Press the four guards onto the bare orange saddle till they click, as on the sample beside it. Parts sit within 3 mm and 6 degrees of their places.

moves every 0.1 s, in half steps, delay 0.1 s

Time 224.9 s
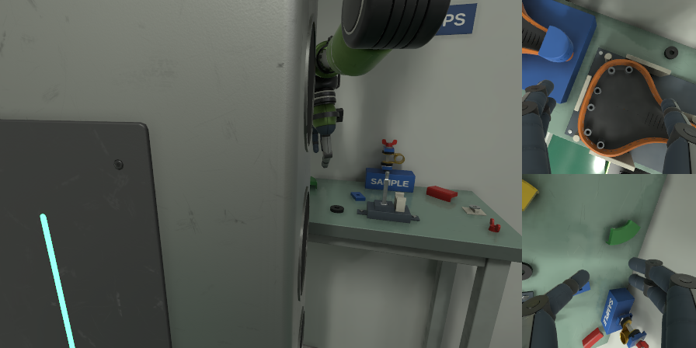C516 R545545443511590543488458590048t500467645i512532646m488532647e541477349 L418537472496591541600505498126t500575645i512426647m488426647e430478368

R570498488492456477500
R570498488491456479500
R572498488489456478500
R572500488489454480500
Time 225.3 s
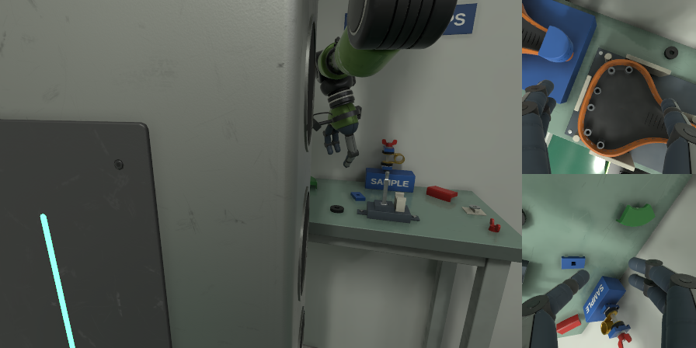C516 R556545442511590542461465585048t500467645i512532646m488532647e542477348 L418537472496591541600505498126t500575645i512426647m488426647e430478368

R572500488489454478500
R572500488491454481500
R572498488491454481500
R572498488491454481500
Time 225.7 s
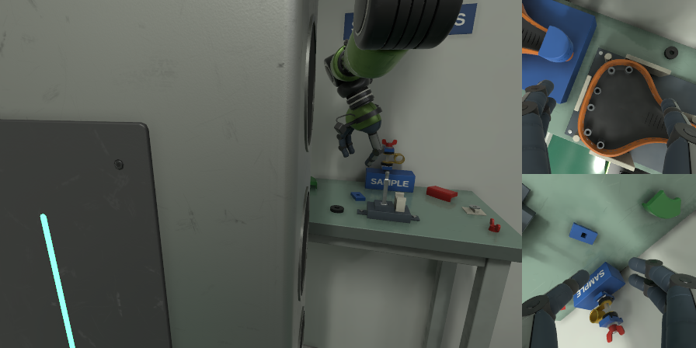C516 R566545441510591539439475575048t500467645i512532646m488532647e543478346 L418537472496591541600505498126t500575645i512426647m488426647e430478368

R572498488493454479500
R572498488493454479500
R572498488495454480500
R572498488495454480500
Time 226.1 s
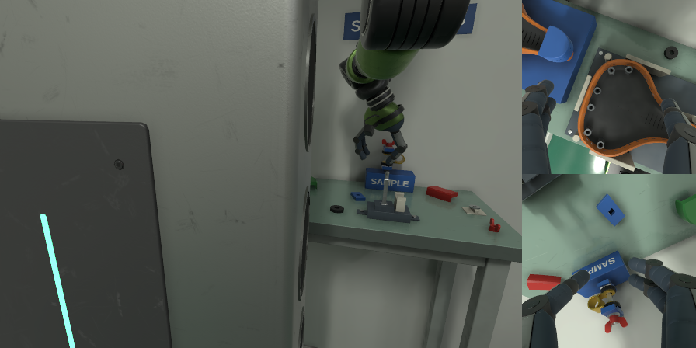C516 R578545439510592538419485557048t500467645i512532646m488532647e544478344 L418537472496591541600505498126t500575645i512426647m488426647e430478368

R570500488495454480500
R572500488497454481500
R572500488497454481500
R572498488497454481500
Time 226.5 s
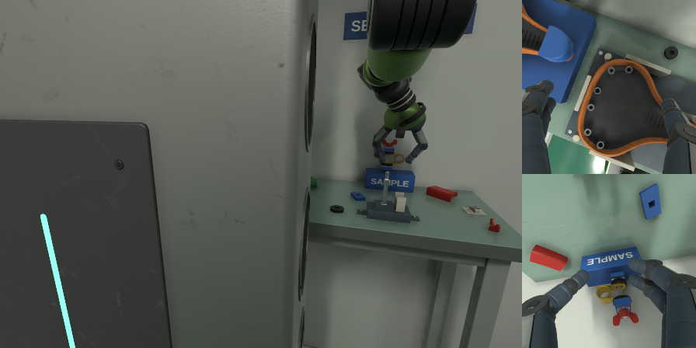C516 R592545438509592538405497530048t500467645i512532646m488532647e544478340 L418537472496591541600505498126t500575645i512426647m488426647e430478368

R572498488497454481500
R572498488497454481500
R559500489496462484500
R538498492
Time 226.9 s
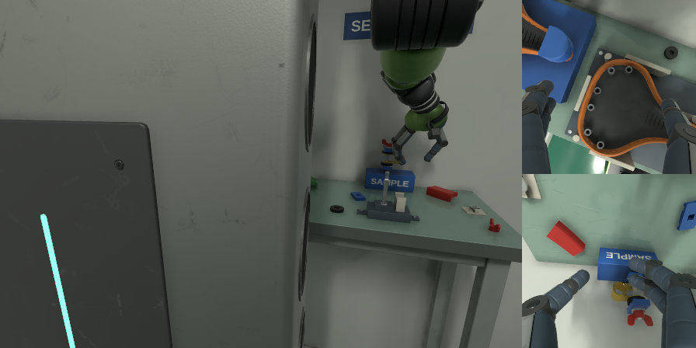C516 R603545436509592538400508504048t500467645i512532646m488532647e545478339 L418537472496591541600505498126t500575645i512426647m488426647e430478368

R516498494500490494500
hold
hold
hold
